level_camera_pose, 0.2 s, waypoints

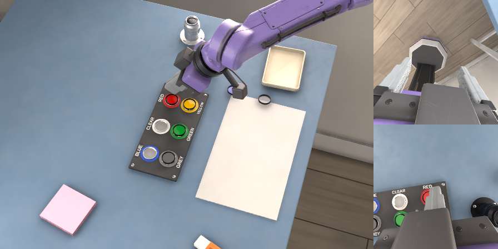R -37 1043 779, -53 83 17, 30 0 95, 0. L 360 905 367, 0 100 0, -36 0 93, 94. Camera 1077, -1 84 55, 100 1 0
R491761445447583517530500595000 L590726342500600500464500593094

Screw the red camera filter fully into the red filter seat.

R493763440447583518532500595000 L590726342500600500463500593094
